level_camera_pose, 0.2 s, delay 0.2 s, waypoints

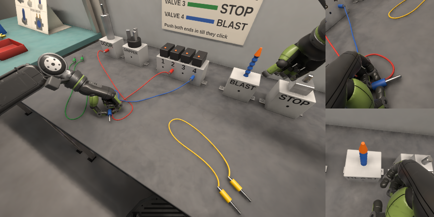R 299 239 332, -47 88 5, 73 35 59, 13, tips 17 27 106, 17 67 108, 6 43 74, -10 40 66, -21 39 59. L -195 396 310, 12 94 -33, -94 0 -34, 1, tips 18 -36 105, 18 -60 107, 7 -44 67, -10 -40 60, -21 -40 54. Base. Head 0 49. Camera 391, 0 76 65, 100 0 0
R575560333453588505573535559013t500500500i500500500m500500500r500500500l500500500 L451599328512594467406500466001t500500500i500500500m500500500r500500500l500500500 B500500500 E500500

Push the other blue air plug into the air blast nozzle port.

R575560333453588505572535560012i500501500r500501500 L451599328511594468406500467000t502486493i503514492m500500497r500500499l500499498
